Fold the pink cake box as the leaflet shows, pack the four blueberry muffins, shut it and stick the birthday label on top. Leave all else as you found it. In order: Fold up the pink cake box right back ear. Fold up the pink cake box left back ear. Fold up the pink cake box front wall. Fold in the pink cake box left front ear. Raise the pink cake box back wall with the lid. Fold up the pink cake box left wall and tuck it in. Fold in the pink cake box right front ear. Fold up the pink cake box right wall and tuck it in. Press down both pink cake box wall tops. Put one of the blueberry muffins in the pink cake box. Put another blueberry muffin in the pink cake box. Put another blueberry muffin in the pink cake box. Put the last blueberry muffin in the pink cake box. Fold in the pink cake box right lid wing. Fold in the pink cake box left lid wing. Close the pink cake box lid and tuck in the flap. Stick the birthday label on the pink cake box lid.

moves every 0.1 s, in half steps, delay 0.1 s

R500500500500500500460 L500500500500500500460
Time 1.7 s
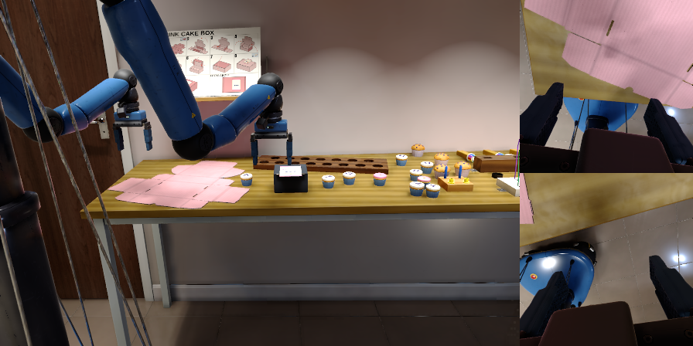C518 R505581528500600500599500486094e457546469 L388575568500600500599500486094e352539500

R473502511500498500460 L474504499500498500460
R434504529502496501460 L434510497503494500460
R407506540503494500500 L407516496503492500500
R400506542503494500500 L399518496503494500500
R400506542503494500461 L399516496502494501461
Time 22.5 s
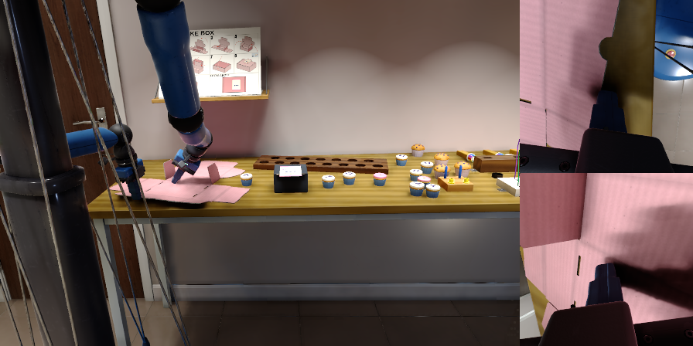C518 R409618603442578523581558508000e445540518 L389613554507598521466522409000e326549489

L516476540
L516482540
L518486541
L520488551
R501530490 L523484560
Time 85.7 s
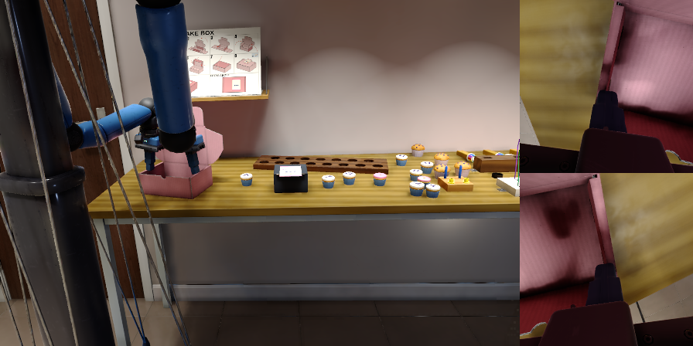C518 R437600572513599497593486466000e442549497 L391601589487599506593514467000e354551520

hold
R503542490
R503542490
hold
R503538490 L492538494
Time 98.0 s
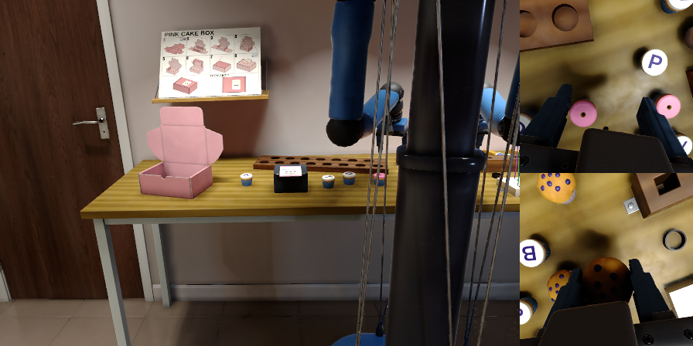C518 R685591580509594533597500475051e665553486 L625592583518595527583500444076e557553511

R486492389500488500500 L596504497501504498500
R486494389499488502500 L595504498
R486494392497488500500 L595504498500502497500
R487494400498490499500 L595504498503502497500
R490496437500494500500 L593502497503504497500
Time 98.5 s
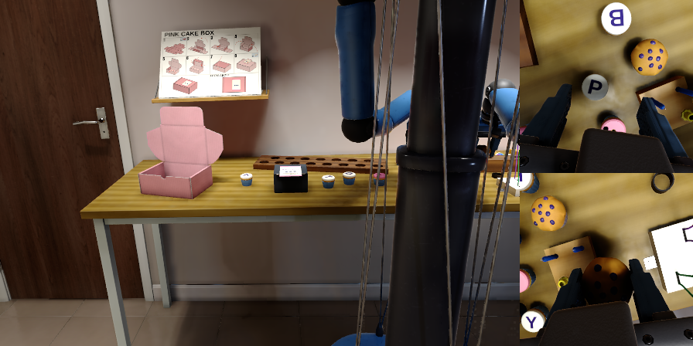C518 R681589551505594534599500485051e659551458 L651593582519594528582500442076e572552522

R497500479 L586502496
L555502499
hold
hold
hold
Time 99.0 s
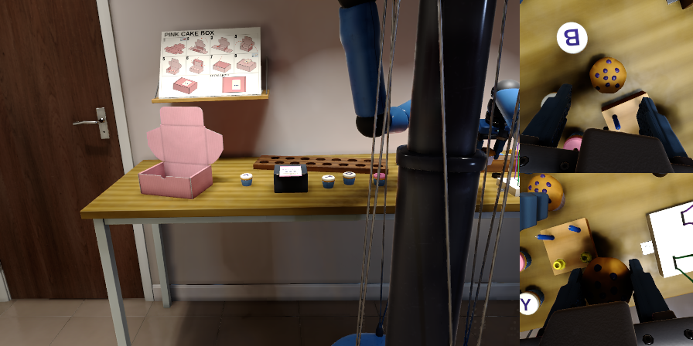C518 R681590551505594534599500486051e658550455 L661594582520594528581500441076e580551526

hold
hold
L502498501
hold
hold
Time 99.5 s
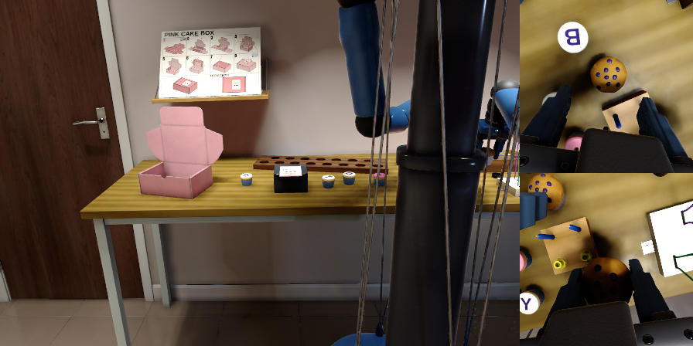C518 R681590551505594534599500486051e658550455 L661594582520594528581500441076e580551526

hold
R498498499
hold
L506516505500500500497
L514548517500500500496
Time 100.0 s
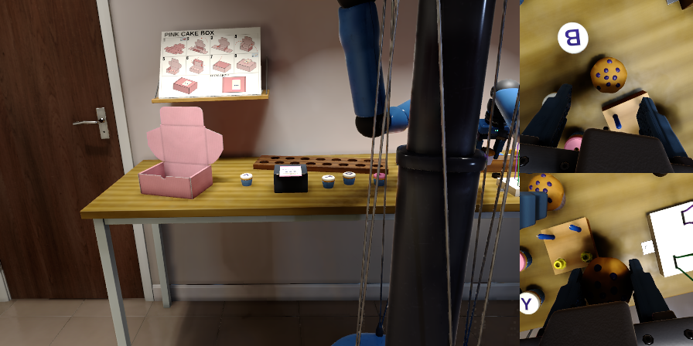C518 R681590551505594534599500486051e658550455 L662596583520594528581500441076e580551527

L519570524
L521576525
L518568523500500500497
L511554515
L505534507500500500497
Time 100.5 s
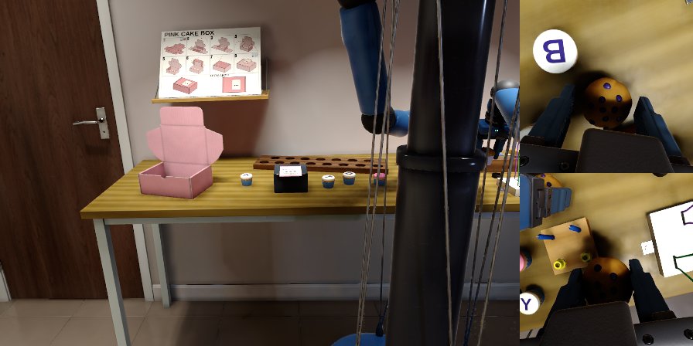C518 R681590551505594534599500486051e658550455 L666614588520594527581500441066e586549531

L500516503
L500502500501500498497
hold
L500500500500500500497
L500500500
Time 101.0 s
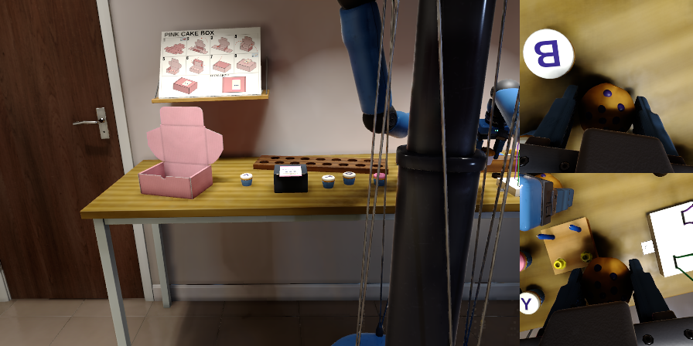C518 R681590551505594534599500486051e658550455 L666615588520594528581500441060e587549531

L500498500500500500497
hold
L500500500500500500497
hold
hold
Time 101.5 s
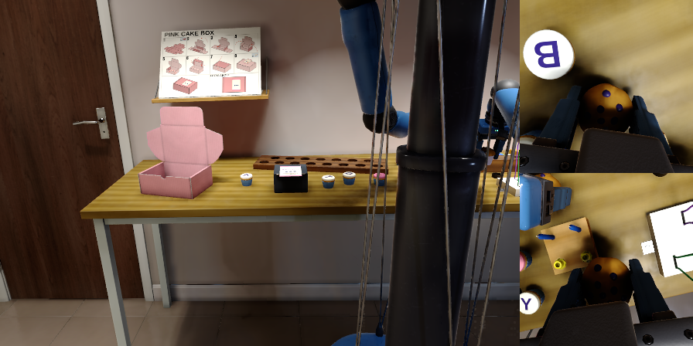C518 R681590551505594534599500486051e658550455 L666615588520594528581500441054e587549531

hold
hold
L498500499500500500497
L498500499500500500496
L500500500
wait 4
L502502501
hold
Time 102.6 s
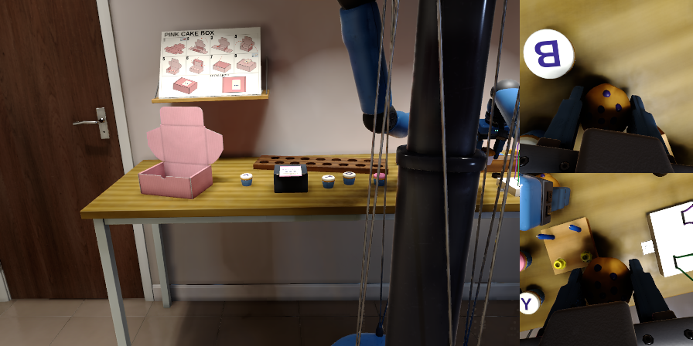C518 R681590551505594534599500486051e658550455 L666615588520594528581500441051e587549531

hold
L500488500
L500472500
L498438496
L489408491
L468406489
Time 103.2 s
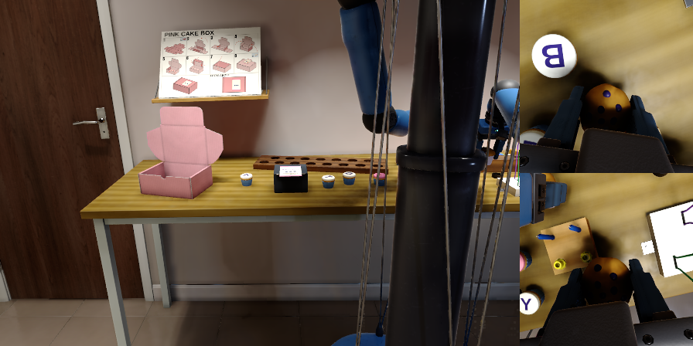C518 R681590551505594534599500486051e658550455 L666605588520594528581500441051e585549530

L444422492
L419454495500498500500
L399482496
L390496497499498502500
L389498499499496502500
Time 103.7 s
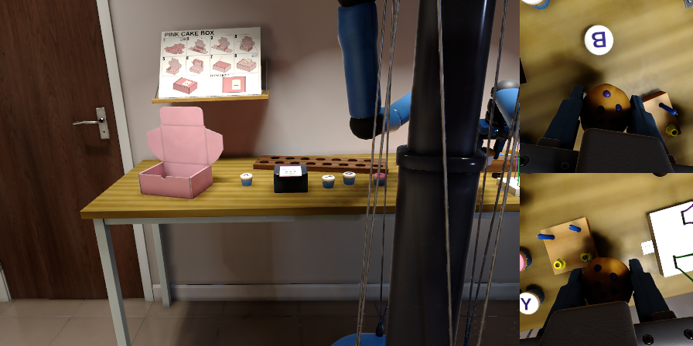C518 R681590551505594534599500486051e658550455 L643591586520594528582500442051e570553522

L390498497
L390496497502496501500
L390496497
L390496497
L390498497500496500500
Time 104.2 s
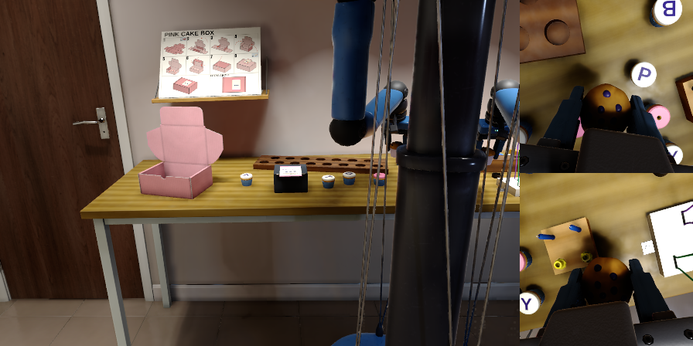C518 R681590551505594534599500486051e658550455 L613590586519594528583500444051e555552506

L392498498
L390496497
L398496498500498503500
L439498498
L479500501502498501500
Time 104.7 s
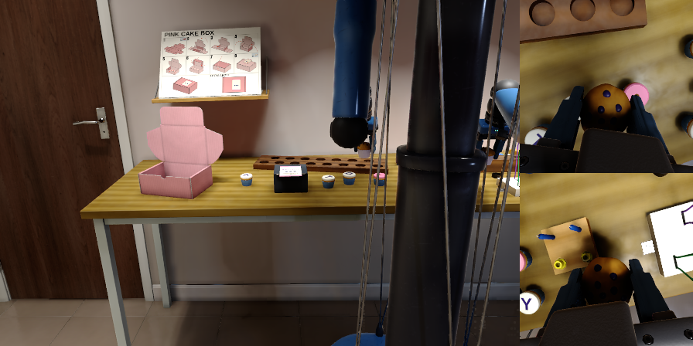C518 R681590551505594534599500486051e658550455 L588589585519594529584500446051e557549492

hold
hold
hold
hold
hold
B499502500
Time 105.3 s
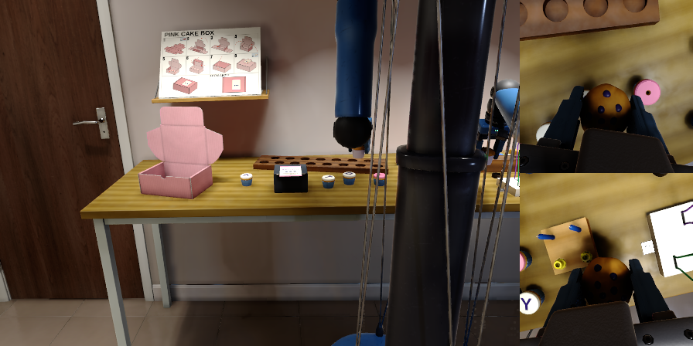C518 R681590551505594534599500486051e658550455 L587590585518594529585500447051e557549492

B497505500
L500500500 B495509500
B494512500
B493514500
B491517500
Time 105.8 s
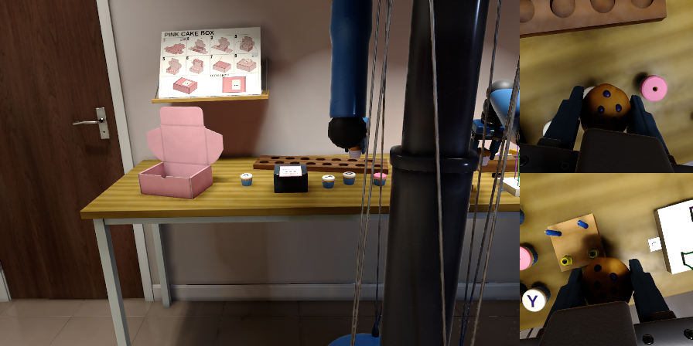C518 R674590550505594534599500486051e652550454 L580590585518594529585500447051e551549491

B489520500
B488522500
B487524500
B486527500
B485529501
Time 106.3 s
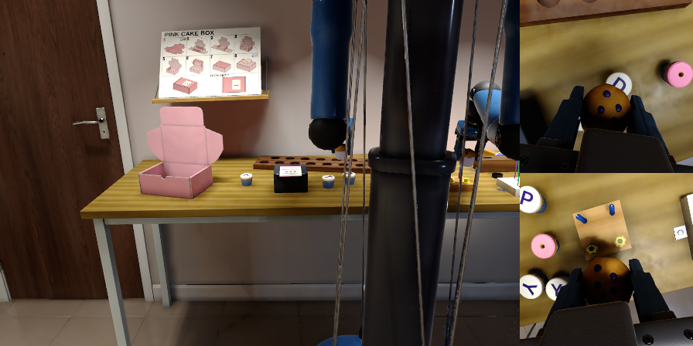C518 R660590548505594534599500486051e638550453 L565590583518594529585500447051e537549490

B483531501
B482534500
B481536500
B480537500
B479539500
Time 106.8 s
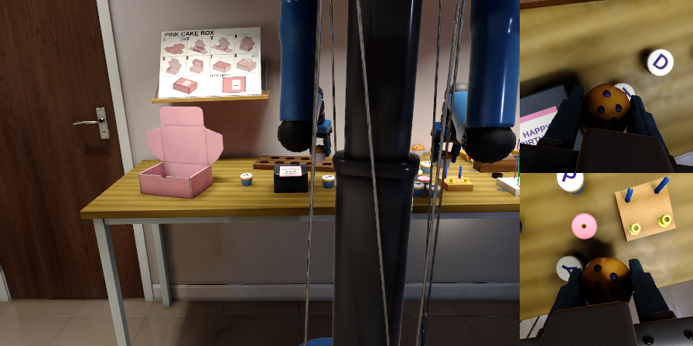C518 R640590546505594534599500486051e617550450 L546590580518594529585500447051e516549487

B479541500
B478542501
B477543501
B476544500
B476545500
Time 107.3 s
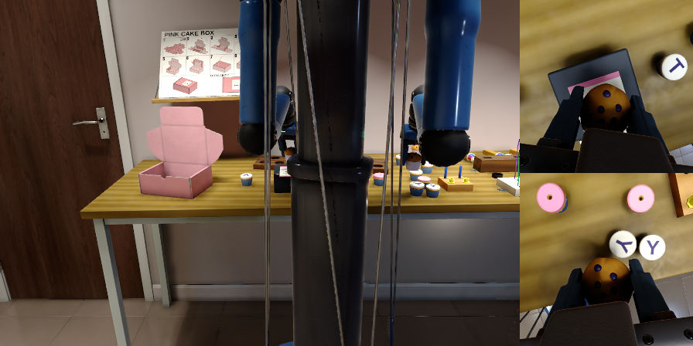C518 R614590543505594534599500486051e590550447 L519590577518594529585500447051e490549484

B476546500
B475547501
B475547501
B475547500
B475547500
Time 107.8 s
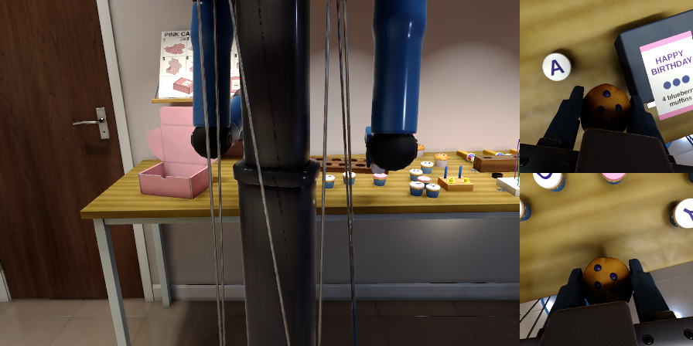C518 R582590539505594534599500486051e562550443 L487590573518594529585500447051e461549480

B475547500
B475546500
B476546500
B476545501
B476544501
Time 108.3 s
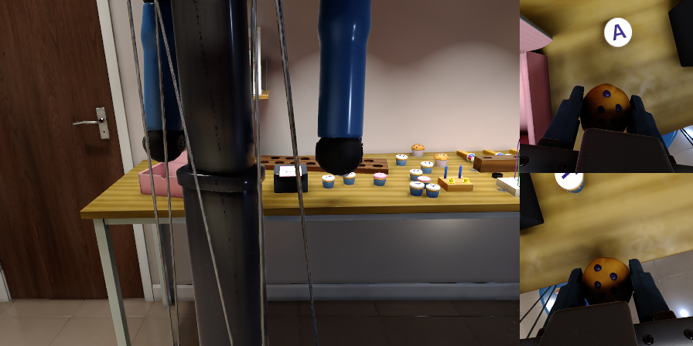C518 R556590536505594534599500486051e533550440 L461590570518594529585500447051e432549476

B477543500
B478543500
B478541500
B478540501
B480538500
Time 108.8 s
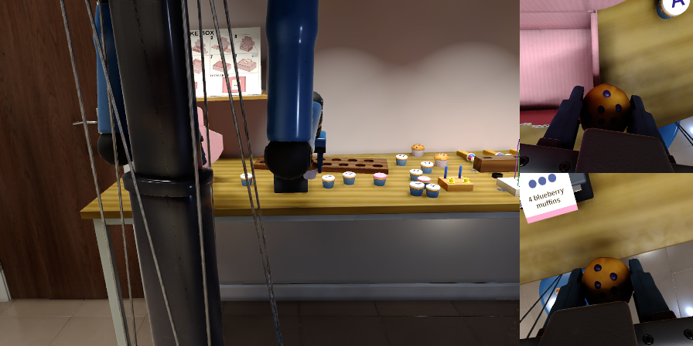C518 R530590532505594534599500486051e507550437 L435590567518594529585500447051e406549473

B481536500
B482534500
B483532501
B484530500
B485527500
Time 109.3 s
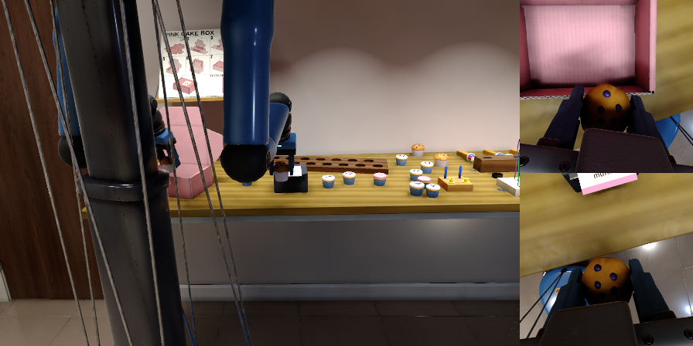C518 R509590530505594534599500486051e486550434 L414590564518594529585500447051e385549470

B487525500
B488523500
B489520500
B491517500
B492515501
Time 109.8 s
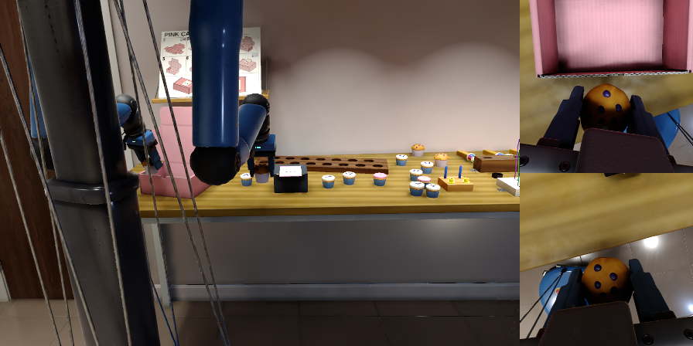C518 R495589528505594534599500486051e473550432 L401590562518594529585500447051e372549468

B494512500
B495509500
B497506500
B498504500
B499504500
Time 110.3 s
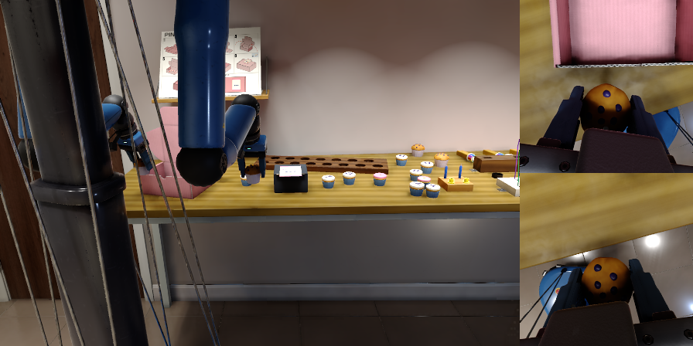C518 R490590527505594534599500486051e468550432 L396590561518594530585500447051e367549468

B500512500
B500521500
L493500502498500499500 B500524500
B500517500
hold
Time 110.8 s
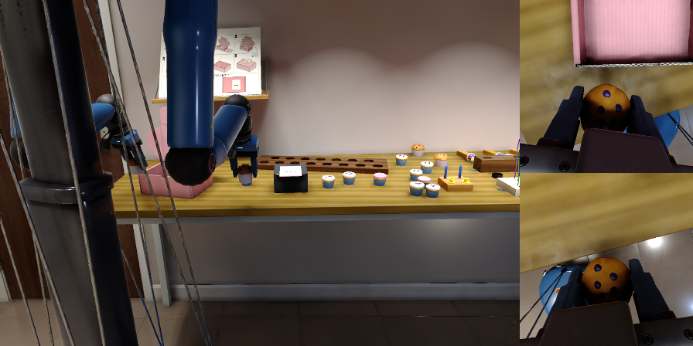C518 R480589531505594534599499486051e459550435 L385590565519594529585499447051e359549471

hold
hold
L512496495
hold
hold
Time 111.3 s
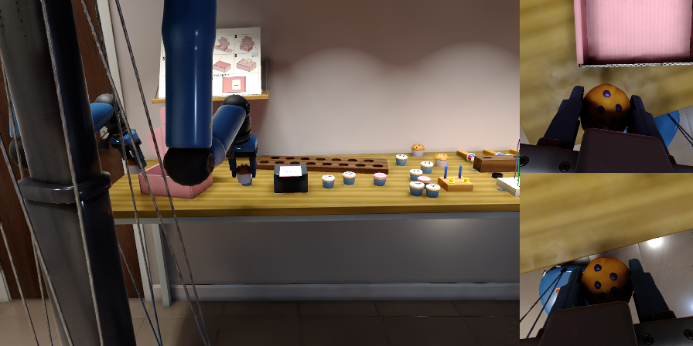C518 R484590530504594534599501486051e460550435 L389589564518594529585500447051e359549471

hold
hold
hold
hold
L529496527500490500500
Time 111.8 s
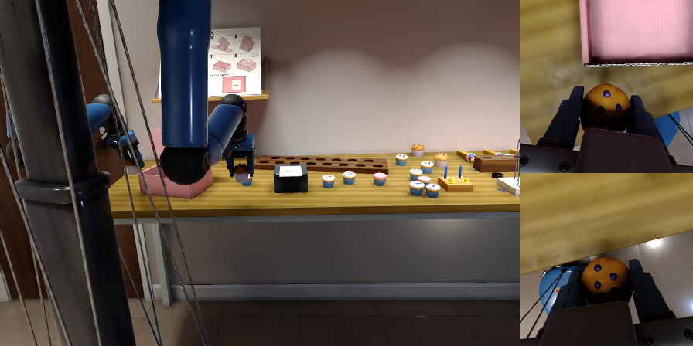C518 R482590530504594534599500486051e459550435 L388590565518594529586500448051e359549471

L552496559500480500500
L560496571500478500500
L559502567500478500500
L547528552500482500500
L533556533500490500500
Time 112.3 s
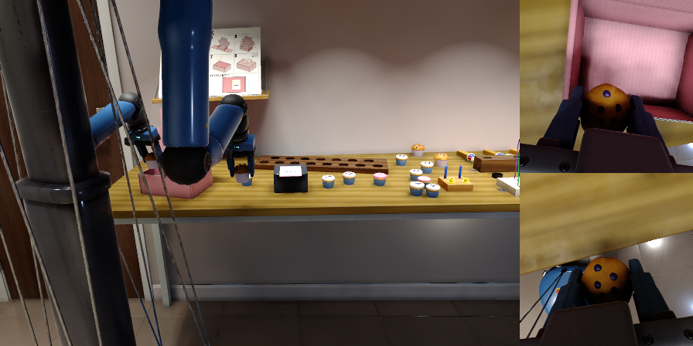C518 R482590531505594534599500486051e459550435 L403594582512594532594500465051e362553491

L515576513500496500500
R495498503 L503584503
R472498531500504500500 L497574497
R447498560500506500500 L496556499
R439498574500506500500 L497538500
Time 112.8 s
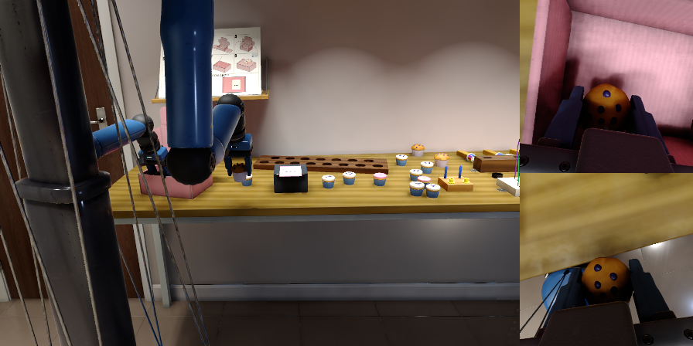C518 R476589537506594534599500484051e463551440 L404611582511594532594500466051e363553492

R437498575500506500500 L500522500500500500517
R436498574500508500500 L500510500
R435496571502508501500 L498498499
R435496571502506501500 L498478499
R437496572499506502500 L500456497
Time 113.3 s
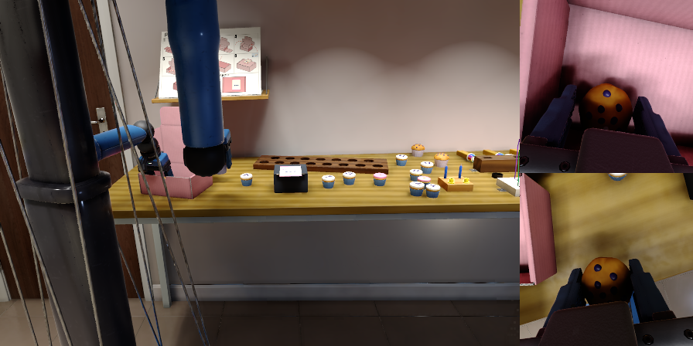C518 R457589560508594533597500477051e465553461 L404611583511594532594500466068e363553492

R436496574499506502500 L500434500
R436496574502506501500 L498422499500500500508
R437498572502508501500 L489420491500504500500
R437498572502508501500 L475430480499508502500
R437496572502506501500 L454456464497514500500
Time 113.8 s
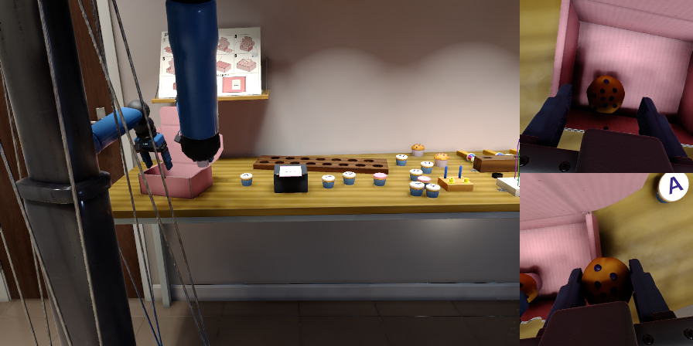C518 R442589578510594533595500470051e458549484 L402593580512594532593501463076e362553490

R438500568500506500500 L438480453497520500500
R450526554500506500500 L430492447496522502500
R465556539 L436494449496522502500
R483580520 L462496468
R498588506502500501500 L488500490499504502500
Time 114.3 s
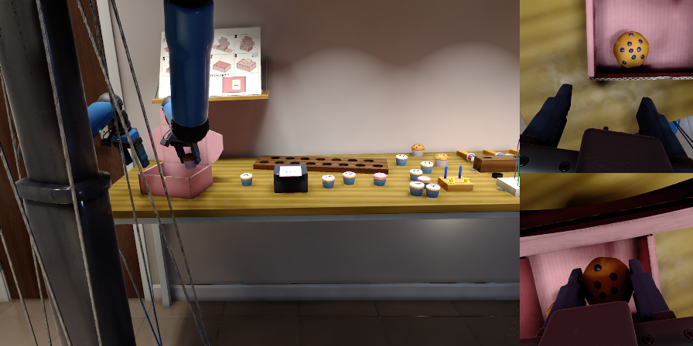C518 R430600592512594532594500466051e451542498 L386589569517595527585500448076e361551477

R504578498
R503558497 L502500501
R501536498
R498522499500500500516
hold
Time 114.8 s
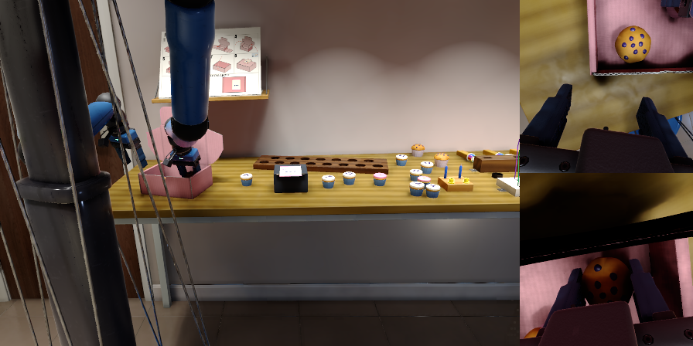C518 R430614592511594532594500466051e450542499 L386590569516595526585500447076e361551477

R501502498
hold
hold
hold
hold
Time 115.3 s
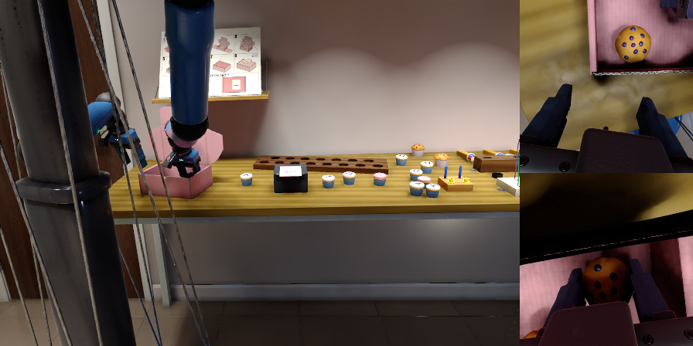C518 R430614592511594532594500466062e450542499 L386590569516595526585500447076e361551477

hold
R498496499
R500478500
R500456500
R500426500
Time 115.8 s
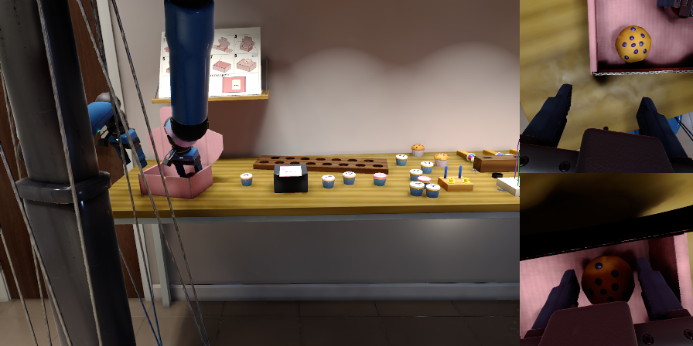C518 R430610592511594532594500466067e451542498 L386590569516595526585500447076e361551477

R502406494500500500509
R508414468500496500500
R516440438497492500500
R522468414497488500500
R526486400497486500500
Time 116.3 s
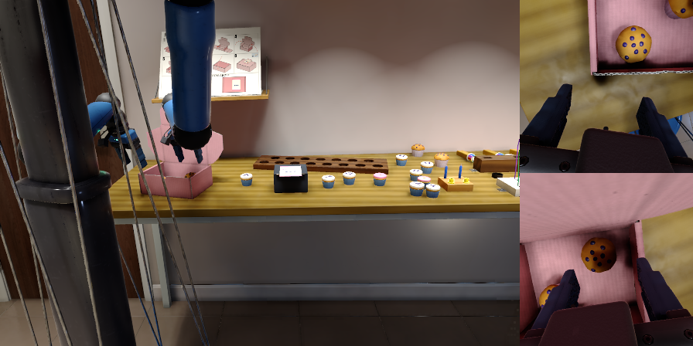C518 R434591577508594532596501473076e455548487 L386590569516595526585500447076e361551477

R526496394497484500500
R526498394497484500500
R526498394497486500500
R525498401497486500500
R516500438
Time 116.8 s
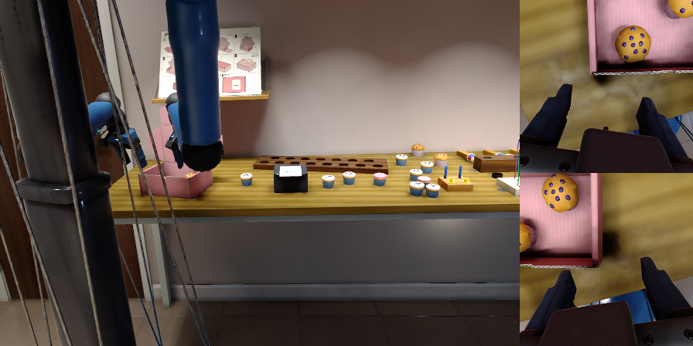C518 R440590550503595531599501487076e465553460 L386590569516595526585500447076e361551477

hold
R500502500498500499500
hold
hold
hold
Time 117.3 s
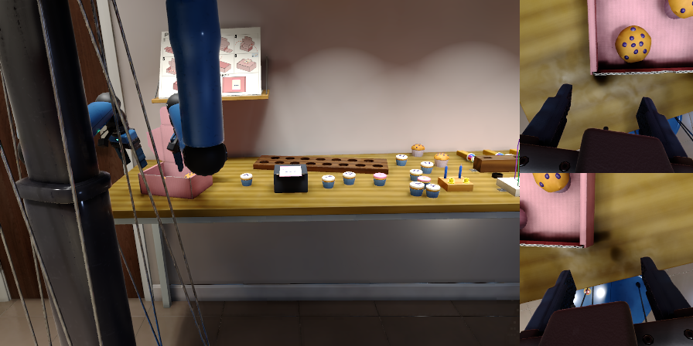C518 R440590549504595531599500487076e465553458 L386590569516595526585500447076e361551477

R500498497 L500498497
L497498497
hold
hold
hold
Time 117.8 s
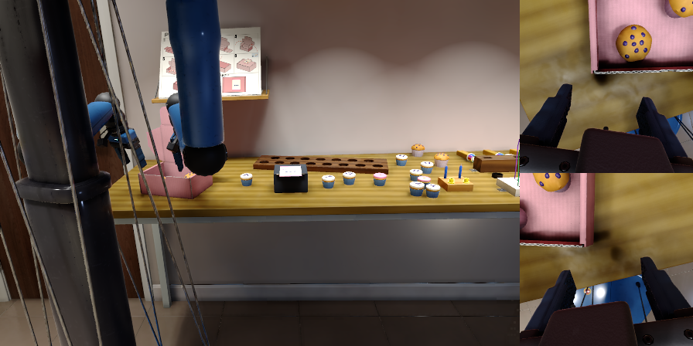C518 R440590549504595531599500487076e465553458 L385589568516595526585500447076e361551477

B500497500
B500486500
R501500498 B500472501
B500462501
B499459501
